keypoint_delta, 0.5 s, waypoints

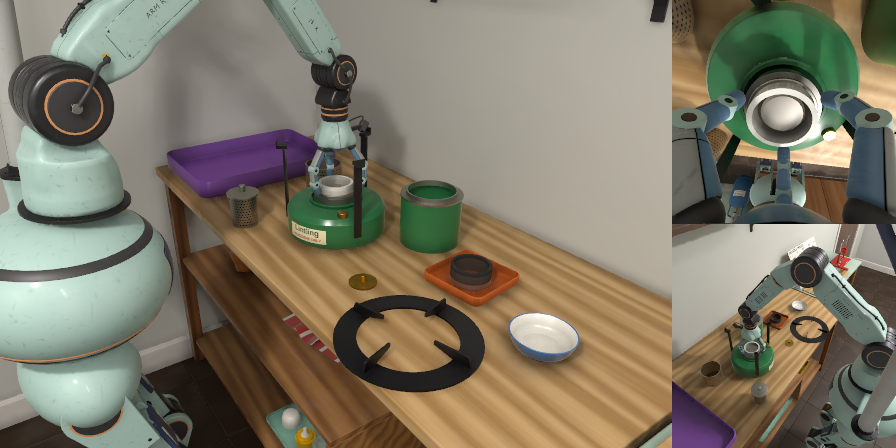R -7 473 1177, 0 100 0, 23 0 -97, 93, tips 0 -56 146, 47 27 147, -47 27 147. Base. Camera 593, -1 44 90, 100 1 0

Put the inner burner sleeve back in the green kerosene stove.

R490460501498498506505500499t500500500i502500500m498501500 B500500500
